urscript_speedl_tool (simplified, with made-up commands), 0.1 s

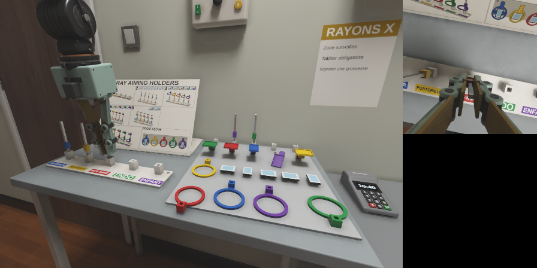R -295 212 531, 3 99 13, 97 0 -23, 12. Camera 284, 0 31 95, 100 1 0

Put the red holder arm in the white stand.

speedl(in_tool([-0.003, -0.003, 0.000, 0.00, 0.00, 0.00]), a=5)
rq_move(255)
